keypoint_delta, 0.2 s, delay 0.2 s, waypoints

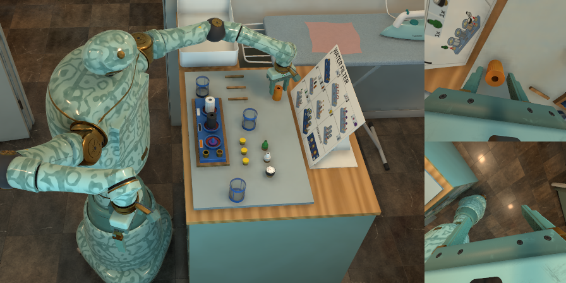R -184 1195 691, 0 100 0, -28 0 -96, 110. L 324 1481 1537, 0 100 1, -91 0 -41, 53. Base. Camera 2427, 2 77 64, 100 -3 0

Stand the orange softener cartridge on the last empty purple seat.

R500500500 L501501501517499507479500491 B500500500
